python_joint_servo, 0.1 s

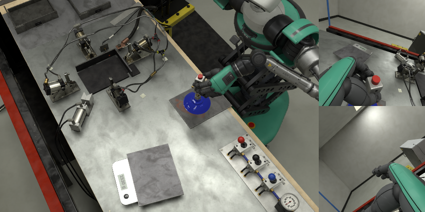R joints 96 37 -19 126 46 -85 112, 504 -107 439, 55 83 -12, 83 -52 20, 96, tips 15 -12 123, 21 106 124, 4 106 125, -13 107 122, -28 104 102. L joints 124 79 -79 132 72 -63 109, 537 170 195, 38 -67 -64, -87 -50 0, 24, tips 15 -22 124, 20 -61 126, 3 -61 126, -13 -61 121, -27 -57 109. Torso joints 118. Camera 1019 755 1200, -26 -48 -84, -86 52 -3
right.servo_j([1.682, 0.652, -0.328, 2.192, 0.805, -1.491, 1.954])
right.gripper.move(0.096)
right.move_thumb(0.015, -0.012, 0.123)
right.move_index(0.021, 0.106, 0.124)
right.move_middle(0.004, 0.106, 0.125)
right.move_ring(-0.013, 0.107, 0.122)
right.move_little(-0.028, 0.104, 0.102)
left.servo_j([2.169, 1.374, -1.372, 2.308, 1.252, -1.091, 1.896])
left.gripper.move(0.024)
left.move_thumb(0.015, -0.022, 0.124)
left.move_index(0.020, -0.061, 0.126)
left.move_middle(0.003, -0.061, 0.126)
left.move_ring(-0.013, -0.061, 0.121)
left.move_little(-0.027, -0.057, 0.109)
torso.move(0.118)

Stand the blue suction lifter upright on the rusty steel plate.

left.servo_j([2.137, 1.457, -1.360, 2.387, 1.349, -0.989, 1.776])
left.gripper.move(0.010)
left.move_thumb(0.016, -0.054, 0.113)
left.move_index(0.020, -0.042, 0.119)
left.move_middle(0.004, -0.051, 0.121)
left.move_ring(-0.012, -0.057, 0.120)
